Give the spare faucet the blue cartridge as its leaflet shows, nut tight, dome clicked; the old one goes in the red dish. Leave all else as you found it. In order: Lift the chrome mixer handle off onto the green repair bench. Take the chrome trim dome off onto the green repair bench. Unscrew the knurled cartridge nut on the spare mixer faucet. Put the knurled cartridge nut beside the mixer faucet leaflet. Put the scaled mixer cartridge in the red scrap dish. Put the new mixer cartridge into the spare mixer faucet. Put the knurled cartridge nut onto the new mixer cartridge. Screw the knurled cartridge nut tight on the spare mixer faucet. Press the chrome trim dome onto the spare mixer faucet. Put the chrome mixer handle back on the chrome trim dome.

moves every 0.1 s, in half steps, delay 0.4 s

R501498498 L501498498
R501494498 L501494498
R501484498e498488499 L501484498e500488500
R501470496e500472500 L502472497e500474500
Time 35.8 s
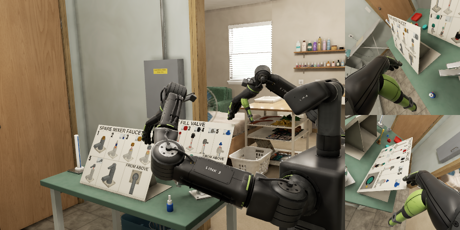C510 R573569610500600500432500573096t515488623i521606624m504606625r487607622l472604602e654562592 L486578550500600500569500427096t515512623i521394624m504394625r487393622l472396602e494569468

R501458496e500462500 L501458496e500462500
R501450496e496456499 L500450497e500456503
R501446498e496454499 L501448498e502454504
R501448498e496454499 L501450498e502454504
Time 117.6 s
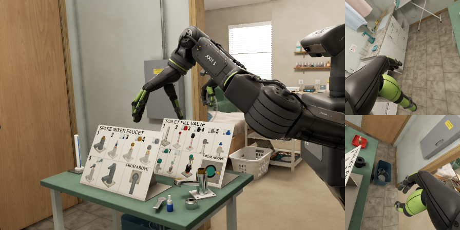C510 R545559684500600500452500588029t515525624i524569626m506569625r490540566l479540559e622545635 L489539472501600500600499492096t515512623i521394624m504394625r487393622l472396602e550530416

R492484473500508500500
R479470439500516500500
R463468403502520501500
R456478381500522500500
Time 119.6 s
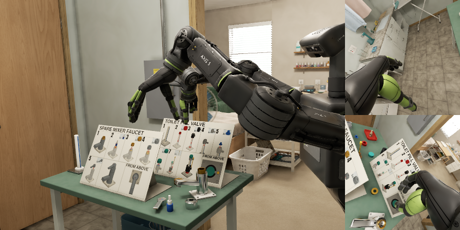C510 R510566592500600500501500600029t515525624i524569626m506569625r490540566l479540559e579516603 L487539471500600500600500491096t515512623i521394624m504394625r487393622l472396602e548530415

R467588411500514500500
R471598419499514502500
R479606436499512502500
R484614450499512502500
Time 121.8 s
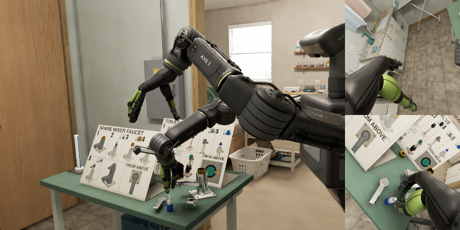C510 R492621546500600500529500596029t515525624i524568626m506569625r490540566l479540559e549551558 L487539471500600500600500491096t515512623i521394624m504394625r487393622l472396602e548530415

R504522501t500499500
Ri500501500e501522491
R503500502
hold
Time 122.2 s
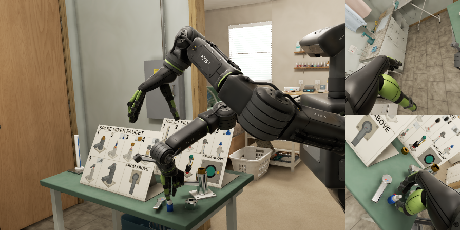C510 R493630546500600500529500596023t515529624i524566626m506567625r490540566l479540559e549557556 L487539471500600500600500491096t515512623i521394624m504394625r487393622l472396602e548530415

hold
Rt500504500i500495500m500496500
hold
Rt500504500i500494499m500496500
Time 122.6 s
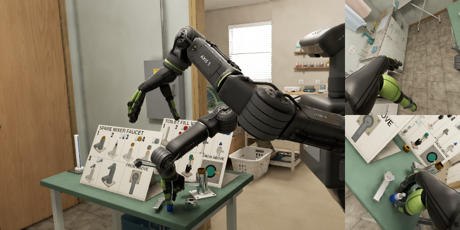C510 R493632545500600500529500596025t515527624i523567626m506567625r490540566l479540559e549558556 L487539471500600500600500491096t515512623i521394624m504394625r487393622l472396602e548530415

Rt500504500i500494499m500496500
Ri500495500m500496500
Rt500504500m500496500
Rt500499500i500502500m500496500
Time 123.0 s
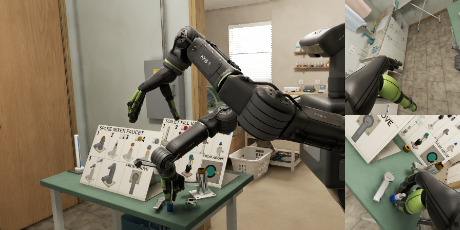C510 R493632546500600500529500596017t515530624i523562625m506563625r490540566l479540559e549558556 L487539471500600500600500491096t515512623i521394624m504394625r487393622l472396602e548530415

Rm500496501
Rm500496501
Rm500495500
Rt500503500i500499500m500499499
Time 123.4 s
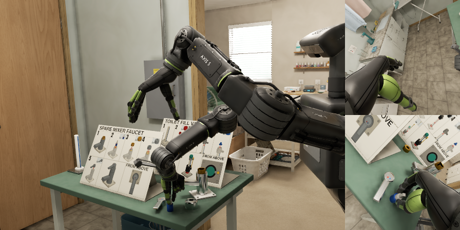C510 R493632546500600500529500596012t515532625i524559626m506558625r490540566l479540559e549558556 L487539471500600500600500491096t515512623i521394624m504394625r487393622l472396602e548530415

Rt501508498i500497499m500498498r500500499l500500499
R502494501t501507498r500500497l500500497
R502470501
R504440501500498500500t500505499i499496499m500498499r500500497
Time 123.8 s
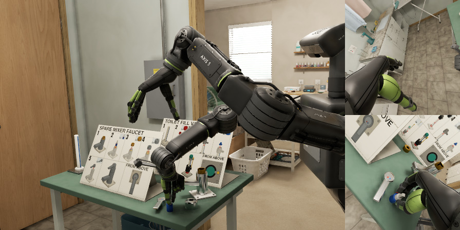C510 R493632546500600500529500596012t515530625i524561625m506554626r490540566l479540559e549558556 L487539471500600500600500491096t515512623i521394624m504394625r487393622l472396602e548530415

R510412507500486500500t500506499r500500497l500501498
R515400513500468500500i499495499m500498499l501501498e509426557
R525406527500450500500t501507498m500497499r500500497l501501498e519422581
R535424537500440500500t501508497i499494498l500501498
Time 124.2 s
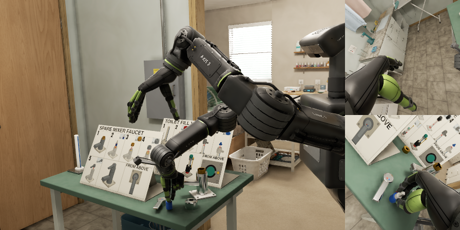C510 R492628545500600500529500596009t515534624i524561625m506554625r490540563l479540556e549557556 L487539471501600500600499491096t515512623i521394624m504394625r487393622l472396602e548530415

R546434546500432500500t501510497i499493498m500496499r500501497l500500498
R554446555501422498500l500500498
R562458561500416497500l500501498
R566470563500414497500t501510497i498492497r499501499
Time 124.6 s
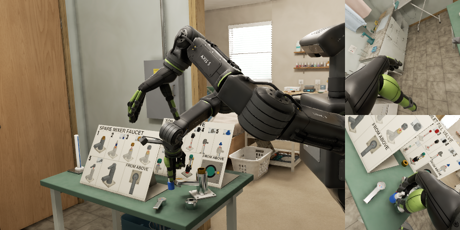C510 R497607550499600500495500600008t515534624i524560625m506553625r490540559l479541554e553537574 L487539471500600500600500491096t515512623i521394624m504394625r487393622l472396602e548530415

R566480563498414499500
R566488563500414500500
R562496561500414500500r500501499
R558506557500414500500
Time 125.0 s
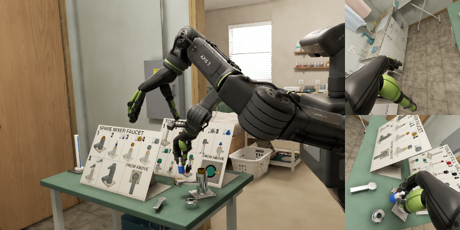C510 R507599561500600500446500584006t515535624i524560626m506551624r490541557l478542551e565528594 L487539471501600500600500491096t515512623i521394624m504394625r487393622l472396602e548530415

R549514549500420500500
R533520533500436500500
R517516517500456500500
R507508507500478500500
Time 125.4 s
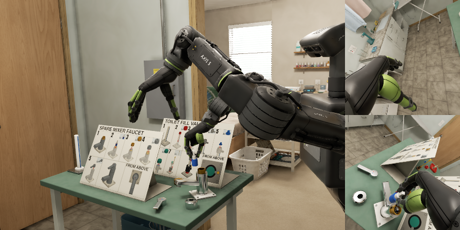C510 R520597575500600500406500534006t515535624i524560625m506551624r490542556l478542551e591531620 L487539472500600500600500491096t515512623i521394624m504394625r487393622l472396602e548530415

R503500500t501508498i499492498m500499500r500501499
Rt501507498i499493498m500501500r500501500
hold
hold
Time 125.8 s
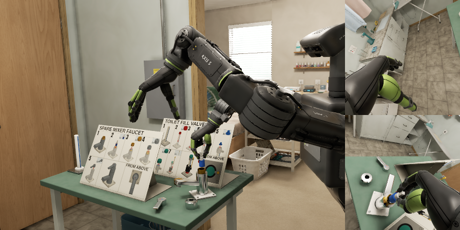C510 R526601582500600500400500492006t515535624i524560625m506551624r490542556l478542551e611542631 L487539472500600500600500491096t515512623i521394624m504394625r487393622l472396602e548530415

Rm500499500
R501498496
R502498494
hold
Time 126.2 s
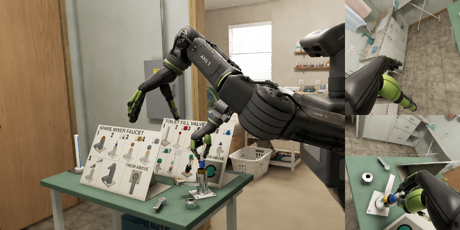C510 R526601582500600500400500492007t515534624i524560626m506552624r490543556l478542551e612542631 L487539472501600500600500491096t515512623i521394624m504394625r487393622l472396602e548530415

hold
hold
R504498501499504504500
R503500502497508508500i498492497
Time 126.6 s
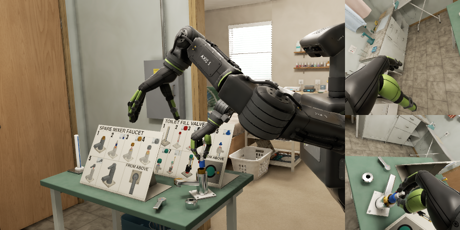C510 R526601581500600500400500492007t515534624i524560626m506551625r490543556l478542551e611542631 L487539472500600500600500491096t515512623i521394624m504394625r487393622l472396602e548530415

R502504504494510508500
R502510504494510508500
R503518502
R502522497
R502524497
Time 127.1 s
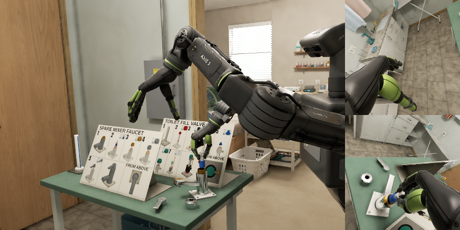C510 R526601582496600498400496496007t515534624i524560625m506551625r490543556l478542551e613544631 L487539472500600500600500491096t515512623i521394624m504394625r487393622l472396602e548530415

R501524498
R501520498e493514500
R501516498e493516500
R503510500
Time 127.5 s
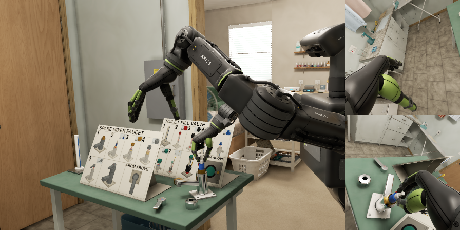C510 R526605582494600496400493500007t515534624i524560625m506551625r490543556l478542551e614545632 L487539472500600500600500491096t515512623i521394624m504394625r487393622l472396602e548530415

hold
R504500498t502509498
Rt502510497i499491497
Rt501508498i499493498
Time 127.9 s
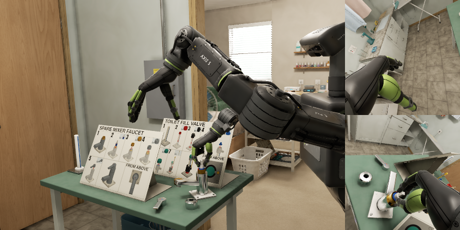C510 R526610582494600496400494500007t515534624i524560625m506551625r490543556l478542551e613548632 L487539472500600500600500491096t515512623i521394624m504394625r487393622l472396602e548529415

Rt500502499i499498499
Rt500498500i499501500m500501500
Rt500496500i500503500m500503500
Rt500495500i500505500m500506500
Rt500484500i500517500m500522500r500499502l501498502
